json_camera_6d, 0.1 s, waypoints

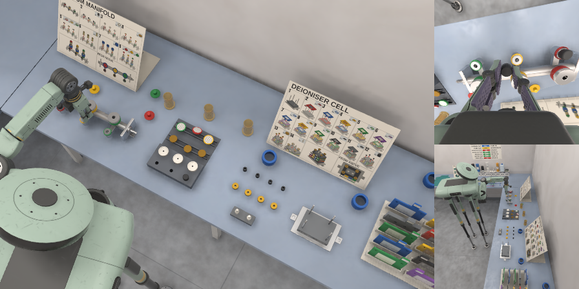R -513 -117 1853, 2 40 91, -79 -56 27, 21. Base. Camera 1771, -2 -40 -92
{"arm": {"position": [-0.513, -0.117, 1.853], "rotation": [-0.616, 0.726, -0.305, -0.788, -0.556, 0.265], "gripper": 0.021}, "base": [0.000, 0.000, 0.000]}

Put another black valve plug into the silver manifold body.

{"arm": {"position": [-0.535, -0.123, 1.876], "rotation": [-0.617, 0.728, -0.299, -0.786, -0.559, 0.263], "gripper": 0.013}, "base": [0.000, 0.000, 0.001]}
